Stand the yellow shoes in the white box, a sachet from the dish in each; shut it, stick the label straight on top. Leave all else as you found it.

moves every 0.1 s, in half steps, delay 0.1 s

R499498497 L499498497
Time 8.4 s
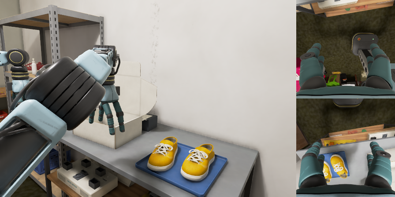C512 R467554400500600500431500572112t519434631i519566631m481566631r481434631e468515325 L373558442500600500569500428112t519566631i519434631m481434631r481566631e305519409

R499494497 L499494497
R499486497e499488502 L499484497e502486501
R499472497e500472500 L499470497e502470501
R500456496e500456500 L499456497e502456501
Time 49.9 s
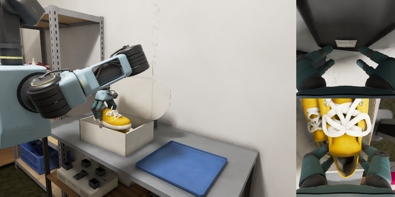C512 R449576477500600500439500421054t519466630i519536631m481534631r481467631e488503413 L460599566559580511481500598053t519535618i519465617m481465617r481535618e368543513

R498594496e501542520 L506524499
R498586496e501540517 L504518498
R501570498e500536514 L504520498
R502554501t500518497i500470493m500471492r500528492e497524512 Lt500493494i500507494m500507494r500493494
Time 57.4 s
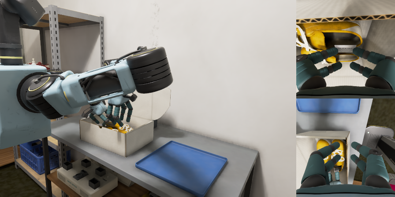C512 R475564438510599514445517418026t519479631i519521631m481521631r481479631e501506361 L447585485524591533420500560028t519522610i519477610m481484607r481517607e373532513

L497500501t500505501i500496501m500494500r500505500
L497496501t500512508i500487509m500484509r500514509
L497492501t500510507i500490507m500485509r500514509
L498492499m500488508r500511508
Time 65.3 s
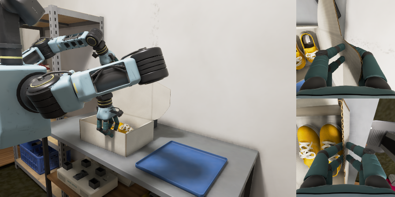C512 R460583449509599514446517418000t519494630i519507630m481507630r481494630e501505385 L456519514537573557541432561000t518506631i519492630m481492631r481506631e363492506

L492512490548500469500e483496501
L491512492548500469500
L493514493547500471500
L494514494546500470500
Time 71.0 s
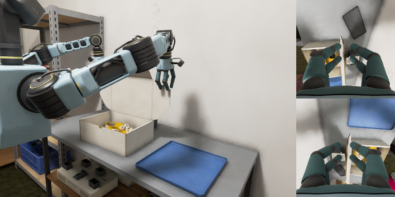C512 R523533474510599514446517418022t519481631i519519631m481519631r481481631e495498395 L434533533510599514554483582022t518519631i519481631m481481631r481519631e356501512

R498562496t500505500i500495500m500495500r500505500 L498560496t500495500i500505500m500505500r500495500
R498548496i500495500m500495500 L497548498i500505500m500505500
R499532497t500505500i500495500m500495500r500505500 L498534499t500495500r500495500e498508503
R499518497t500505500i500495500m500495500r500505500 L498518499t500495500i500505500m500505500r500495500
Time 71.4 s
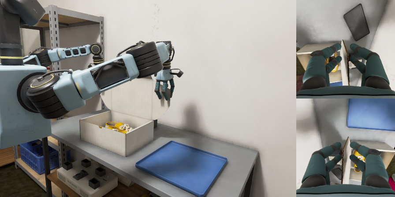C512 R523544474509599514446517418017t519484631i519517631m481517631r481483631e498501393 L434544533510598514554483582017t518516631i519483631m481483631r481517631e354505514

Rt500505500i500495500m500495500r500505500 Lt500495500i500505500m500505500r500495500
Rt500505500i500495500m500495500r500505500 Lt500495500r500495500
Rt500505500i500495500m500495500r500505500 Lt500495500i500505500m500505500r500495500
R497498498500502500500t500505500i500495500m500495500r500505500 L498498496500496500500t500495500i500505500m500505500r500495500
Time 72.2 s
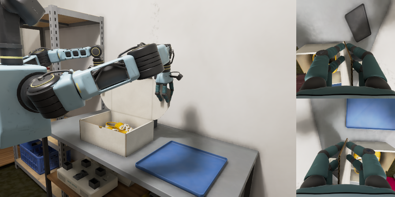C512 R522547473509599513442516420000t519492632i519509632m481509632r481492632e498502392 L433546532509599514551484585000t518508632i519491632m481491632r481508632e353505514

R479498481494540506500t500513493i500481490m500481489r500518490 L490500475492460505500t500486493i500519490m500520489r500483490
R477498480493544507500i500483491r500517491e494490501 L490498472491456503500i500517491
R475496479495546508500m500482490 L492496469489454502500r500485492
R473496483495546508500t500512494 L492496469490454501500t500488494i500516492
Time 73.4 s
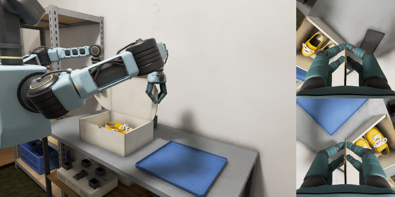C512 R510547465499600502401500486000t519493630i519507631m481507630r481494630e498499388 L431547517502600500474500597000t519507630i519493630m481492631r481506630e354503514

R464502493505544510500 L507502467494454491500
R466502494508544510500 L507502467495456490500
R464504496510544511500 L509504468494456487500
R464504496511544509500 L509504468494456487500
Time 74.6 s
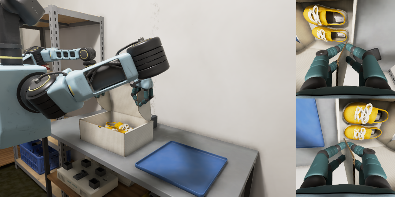C512 R494551464494596526417481553000t519494630i519508631m481507630r481494630e500500373 L436551502526596505419519556000t519506630i519492631m481492631r481506630e347503514

R476538470532502480500 L480536468531498477500
R482538469531496477500 L478536471532504480500e478498498
R484534473526492479500 L479532477529508485500
R490526479518492483500 L483524482523508491500
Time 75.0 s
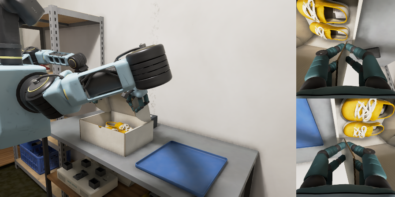C512 R490557460506589546417479551000t519494630i519508631m481508631r481494630e501507358 L434557497540589524420521556000t519506630i519492631m481492631r481506630e341503514

R493520486512492489500 L487516487516506494500
L493508493509504497500
R496506495502498497500
Rt500509496i500481489m500481490r500516492
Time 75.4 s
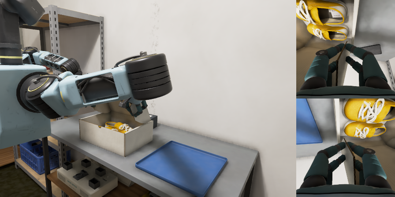C512 R490560458510585552414481547000t519494630i519508631m481508631r481494630e501510355 L432560496544585530423518561000t519506630i519492631m481493631r481506630e340503514

hold
R498500499
hold
Rt500505498i500490495m500490495r500508496
Rt500501500i500500501m500500499r500501500
Rt500498500i500502500m500502500r500498500
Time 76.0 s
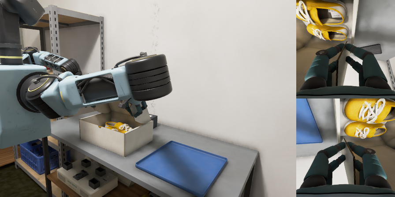C512 R490560458511585552414482547000t519494630i519508631m481508631r481493630e501510354 L432560496544585530423518561000t519506630i519492631m481493631r481506630e340503514

Rt500496500i500504500m500504500r500496500
Rt500489500i500509499m500510500r500489500
Rt500487500i500509499r500488500
Rt500488500i500507500
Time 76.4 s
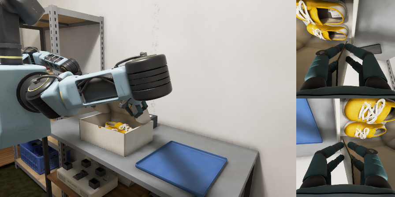C512 R489560458511585552414482547012t519486630i519514631m481514631r481487630e501510354 L432560496544585530423518561000t519506630i519492631m481493631r481506630e340503514

Rt500494500m500503500r500496500
R495496492t500500501
R488490482t500503501
R477474466
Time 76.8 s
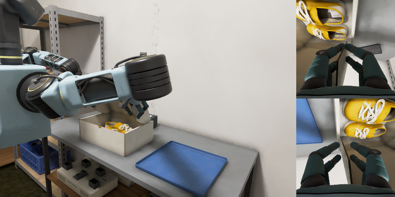C512 R489560457511585552414482547024t519479631i519519631m481519631r481480631e501510354 L432560496544585530423518561000t519506630i519492631m481492631r481506630e340503514

R466452449
R458428440498496499500r500501501
R457408437494488494500e481492459
R458394440490476486500
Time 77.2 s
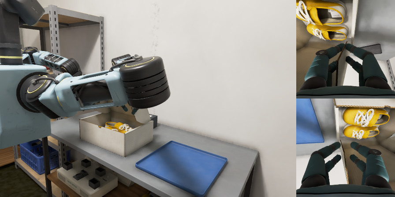C512 R484551449511585552413483546022t519481631i519519631m481519631r481481631e499512348 L432560496544585530423518561000t519506630i519492631m481492631r481506630e340503514

R458386444484462478500 Lt500490495i500519489m500519489
R455384455478448471500t500488500i500512500m500512500r500488500
R455384471475440469500t500479500i500521500m500521500r500479500
R454392501473438468500e483408556
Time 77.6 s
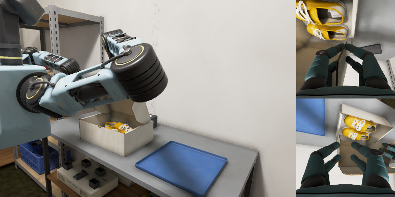C512 R476530439511588545402501522041t519471632i519528631m481528631r481473632e496504346 L432560496544585530423518561000t519506630i519492630m481492631r481506630e340503514

R452404538473436471500e479396584
R452418574472434473500e472394610
R453432598474434474500e466406630 L498500499
R452444612476434475500e459422640
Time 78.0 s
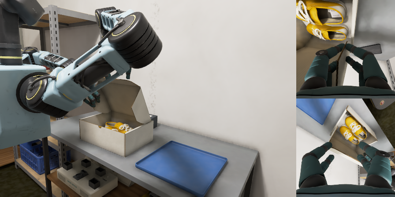C512 R470516446511593536402516488063t519460631i519539631m481539631r481461631e493491357 L432560496544585530423518561000t519506630i519493630m481492631r481506630e341503514

R450452618476432478500e453440646
R450466618475432479500e448458647
R446486617477432480500e443478644
R446512610479434484500e445496633
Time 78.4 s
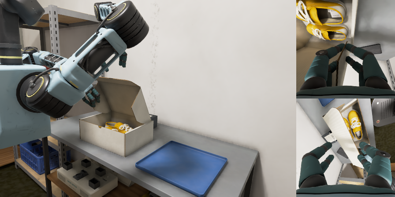C512 R462509466511596525418523448063t519460631i519540631m481539631r481461631e486479382 L432560496543585530423518561000t519506630i519493630m481492631r481506630e341503514

R447536597481440485500e451510616
R457548574485454490500e463516590
R471552548492470495500e479518558 Lt500490496r500486493
R484542525497484498500
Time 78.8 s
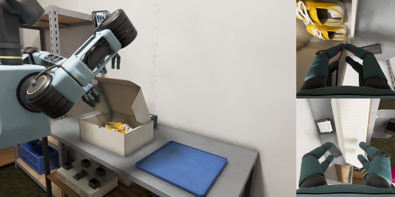C512 R454514482512598517441521422063t519460631i519540631m481540631r481460631e477479402 L432560496544585530423518561000t519506630i519493630m481492631r481506630e341503514

R493532510
R497518501
hold
R499502497 Lt500495498i500510495m500511495r500493497
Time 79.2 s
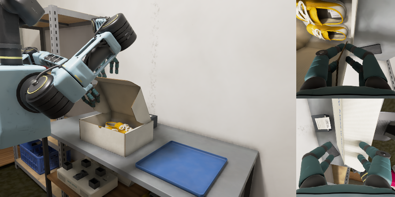C512 R452520484511598517445520419063t519460631i519540631m481540631r481460631e476481406 L432560496544585530423518561000t519506630i519493630m481492631r481506630e340503514

Lt500500499i500501500m500501500r500501500
Lt500502500i500498500m500498500r500502500
Lt500504500i500496500m500496500r500504500
Lt500510500i500490499m500490499r500510500
Lt500512500i500490500r500512500
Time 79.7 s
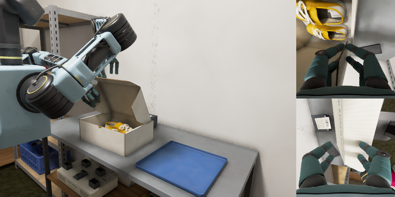C512 R452520484511598517444520419063t519460631i519540631m481540631r481460631e476481406 L432560496544585530423518561004t519510630i519490631m481489631r481509630e340503514

Lt500511501m500493500r500509501
Ri500501500 Lt500505501i500497501r500504501
L495496492t500504501i500495501m500495501r500505501
L489492481t500502500r500504500
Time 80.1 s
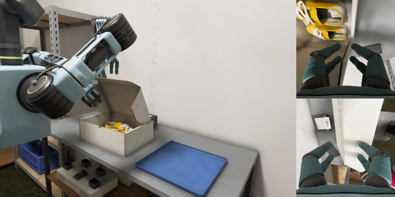C512 R452520484511598517444520419063t519460631i519540631m481540631r481460631e476481406 L432560496544585530423518561024t519522631i519481631m481481631r481519631e340503514

L477476466t500501500i500496500m500496500
L466454449
L455436452500502500500
L447428471499504502500
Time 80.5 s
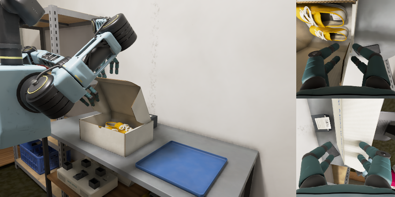C512 R452520484511598517444520419063t519460631i519540631m481540631r481460631e476481406 L429557491544584530423518561030t519523631i519477631m481477631r481523631e339502513

L443436511498512503500e417508485
Ri500502500 L442456553497520505500
L454480589497530505500
L477502609497534505500
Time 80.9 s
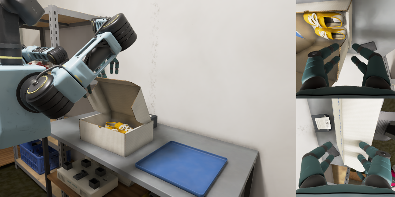C512 R452520484511598517444520419063t519460631i519539631m481540631r481460631e476481406 L419546491545585527427518566030t519523631i519477631m481477631r481523631e327502510

L507518614498538503500
R500502496 L541530610498538503500
R500504493 L570536598499538502500e548504521
R498508489 L590540586500538500500
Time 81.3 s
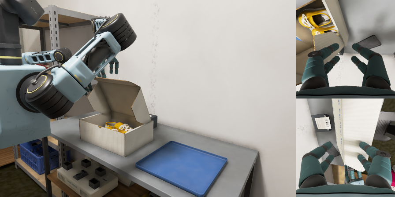C512 R452520484511598517445520419064t519460631i519540631m481540631r481460631e476481406 L419548510547587514442518579030t519523631i519477631m481477631r481523631e318512510

R494510487 L602540571501540498500
R493514486 L611542557501540498500
R491514485497498501500 L620542539500540496500
R491516485 L624544523500538496500
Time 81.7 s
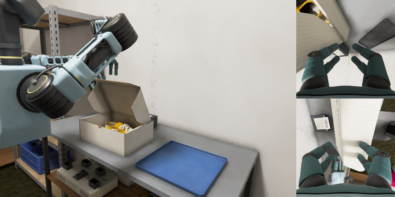C512 R451522483511598517445521419063t519460631i519540631m481540631r481460631e477481405 L438556524549587500465519592030t519523631i519477631m481477631r481523631e337512516

R492514483 L627544506500538493500e629520507
R494512484i500503501 L629544492500538493500
R494510487m500501500 L625546480501538491500
R495508490 L616554472501536491500
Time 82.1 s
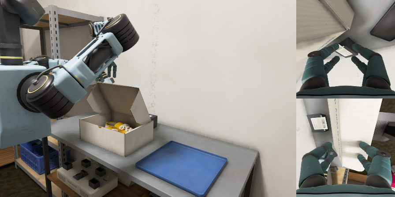C512 R450524481511598516445519419064t519460631i519540631m481539631r481460631e478481404 L459563526549586488488521597030t519523631i519477631m481477631r481523631e359517516

Ri500502500 L595560466501530491500
L570562465500522493500
L542552468499514494500
L520536477
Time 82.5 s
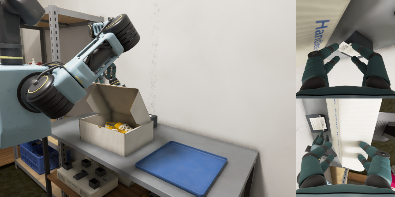C512 R449525480511598516445519419064t519460631i519541632m481540631r481460631e479482404 L473572522550584479504521598030t519523631i519477631m481477631r481523631e371523514

L506520487
L500508493501500498500
hold
L499500497
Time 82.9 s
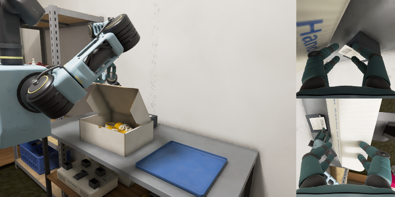C512 R449525480511598516445519419064t519460631i519540632m481540631r481460631e479482404 L476577519550583477508522597030t519523631i519477631m481477631r481523631e374526513

Ri500501499
hold
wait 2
R499500497 L498498496
R500500496i500499500 L499498494
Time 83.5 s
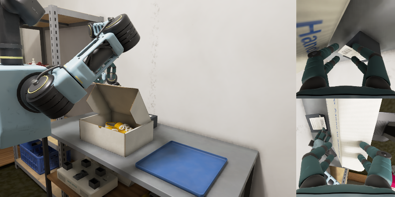C512 R449525480511598516445519419065t519460631i519541631m481540631r481460631e479482404 L476577519551583478508522597030t519523631i519477631m481477631r481523631e373526513

hold
Ri500499501
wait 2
R498506496 L499498497
R497514493500502500500 L499498494
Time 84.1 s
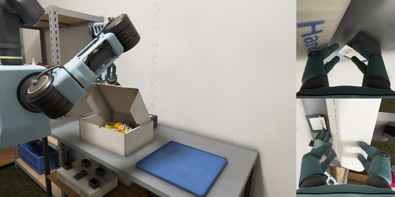C512 R449525479511598516445519419063t519460631i519540631m481540631r481460631e479482404 L476577518551583478508522597030t519523631i519477631m481477631r481523631e373526513

R495526490 L498498492
R494536484i500501500e510504492 L498500489500502500500
R490548479 L495500485
R486558474503502499500 L495500482e497490501
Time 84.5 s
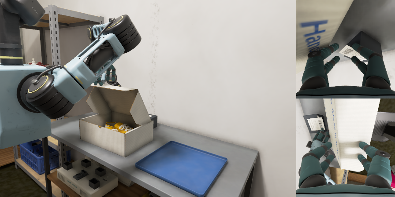C512 R448530478511598515444519419064t519460631i519540631m481540631r481460631e480482403 L476577517550583477508522597030t519523631i519477631m481477631r481523631e373526513

R485564471 L493498481e496490502
R483564470 L490500479
R484562473i500499500 L487500480i500496501
R485562476 L487500480i500494501
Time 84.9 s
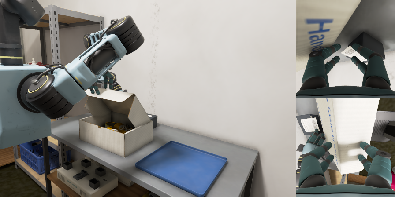C512 R446539474511598516444520420065t519460631i519541631m481541631r481460631e482483401 L475577515550583477508522597026t519523631i519481630m481477631r481523631e372524513

R487560480501500498500m500498501e508510503 L487500480i500492502
R489556484i500497500m500497501e505508503 L487500480i500491502
R490554486m500496501e504506505 L487500480i500489502
R491550487504500498500 L487500480i500488502
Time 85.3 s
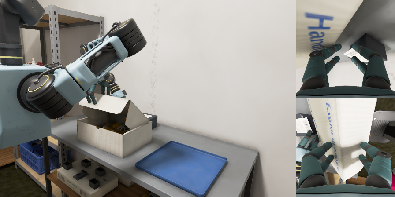C512 R444549470512598516444520420066t519460631i519542631m481543631r481460631e484485401 L473577513551583477508521597024t519523631i519483630m481477631r481523631e369524514

R491544487505500496500i500496500m500495500 L487500480i500487503
R493540486508500495500i500495500m500494500 L487500480i500486503
R490534486508500495500t500503500m500495500r500504500 L487500480i500486503
R491526485508500495500t500507500i500490500m500491500r500510499 L490502482i500485502
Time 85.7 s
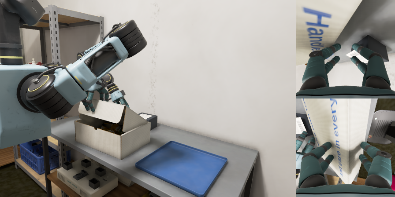C512 R442557468513597519444523420067t519459631i519542631m481543631r481460631e484486402 L471577510551583477508521597026t519523631i519481630m481477631r481523631e367523515

R491518487506500494500 L491502485i500485502
R494512491505500496500m500490500 L493502488i500485502
R496508495t500503500m500492500r500506500 Li500486502
Rt500501500i500494500m500495500r500502500
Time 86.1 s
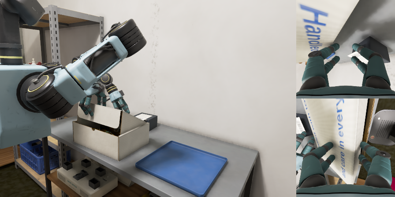C512 R441560466516596523445528422060t519464631i519540631m481541631r481464631e484485402 L470577508551583477508521597030t519523631i519477631m481477631r481523631e366523515

Rt500499500i500496500m500497500r500501500 Li500487501
Ri500498500m500498500r500499500
Rt500498500i500499500m500499500
Rm500499500r500498501
